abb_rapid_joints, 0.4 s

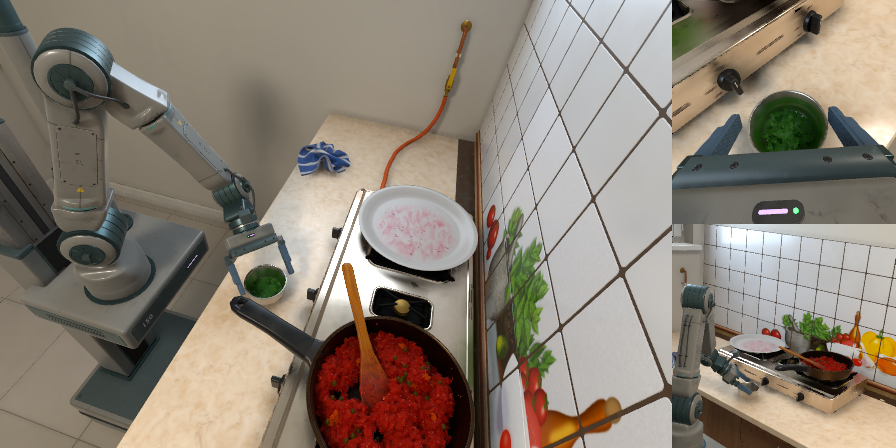R joints -28 11 7 141 -82 52 -35, 449 52 50, 59 -53 -61, -67 -74 -1, 110. Torso joints 462. Camera 686 -370 721, -14 69 -71, 96 27 7
MoveAbsJ [-27.5,11.5,6.6,140.8,-82.4,52.4,-34.9], vmax, fine, tool0;
g_MoveTo 110.0;
Set_torso [462.2];

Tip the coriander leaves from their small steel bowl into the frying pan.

MoveAbsJ [-27.2,11.9,6.2,140.7,-83.2,52.0,-34.4], vmax, fine, tool0;
g_MoveTo 70.0;
